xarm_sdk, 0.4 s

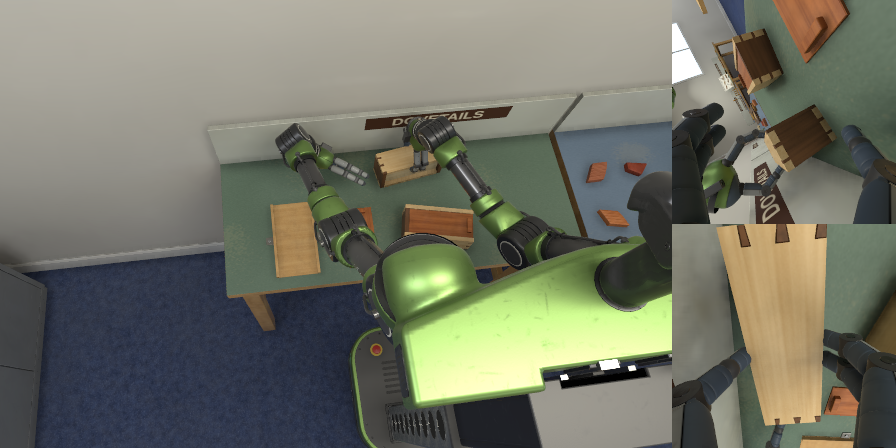R 626 28 941, -1 1 -100, -99 -17 0, 63, tips 0 -39 144, 12 41 146, -12 41 146. L 579 206 934, -37 -82 -44, 54 19 -82, 116, tips 0 67 146, 12 -66 147, -12 -66 147. Base. Camera -72 389 2256, 36 -8 -93, -13 -99 3
right.set_servo_cartesian([625.7, 27.6, 941.3, 179.7, 0.5, -80.3])
right.set_gripper_position(427)
right.move_thumb(0.0, -39.1, 144.4)
right.move_index(11.5, 41.2, 146.4)
right.move_middle(-11.5, 41.3, 146.4)
left.set_servo_cartesian([578.9, 205.9, 933.6, -118.2, 21.9, 144.4])
left.set_gripper_position(783)
left.move_thumb(0.0, 67.3, 145.6)
left.move_index(11.5, -65.9, 146.7)
left.move_middle(-11.5, -65.9, 146.7)
base.move(0.0, 0.0, 0.0)

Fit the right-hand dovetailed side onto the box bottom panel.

right.set_servo_cartesian([610.6, 83.8, 940.3, 180.0, 1.0, -73.5])
right.set_gripper_position(328)
right.move_thumb(0.0, -4.4, 134.4)
right.move_index(11.5, 12.2, 140.5)
right.move_middle(-11.5, 12.3, 140.4)
left.set_servo_cartesian([578.8, 219.0, 933.4, -118.2, 21.9, 144.5])
left.set_gripper_position(785)
left.move_thumb(0.0, 66.8, 145.5)
left.move_index(11.5, -66.3, 146.6)
left.move_middle(-11.5, -66.3, 146.6)
